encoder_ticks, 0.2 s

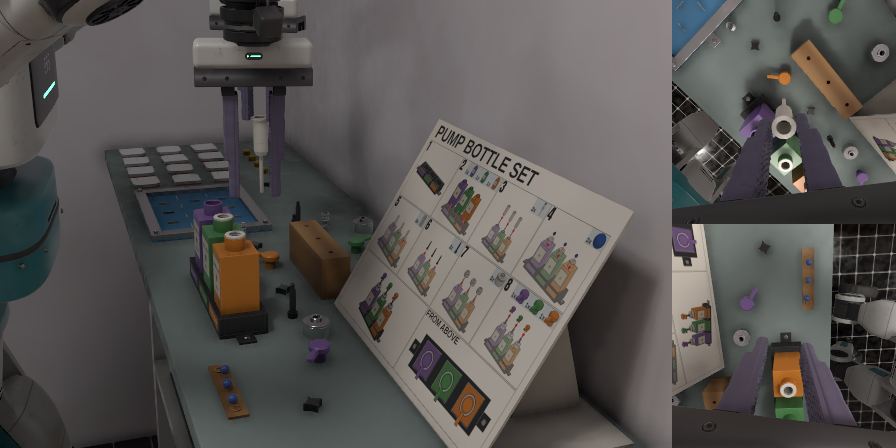R joints 130 40 -109 110 -59 88 -23, 390 -160 229, 0 0 -100, -100 5 0, 35. L joints 119 31 -94 98 -64 98 -48, 425 121 256, 1 0 -100, 91 -42 1, 26. Torso joints 328. Base. Camera 307 -1092 509, 18 93 -33, 98 -18 2
3530,2498,806,3299,1378,3046,1788,35,3402,2405,982,3158,1315,3163,1502,26,328,0,0,2048

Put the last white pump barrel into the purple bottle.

3529,2498,805,3300,1377,3044,1789,35,3437,2404,998,3226,1366,3156,1577,20,328,0,0,2048
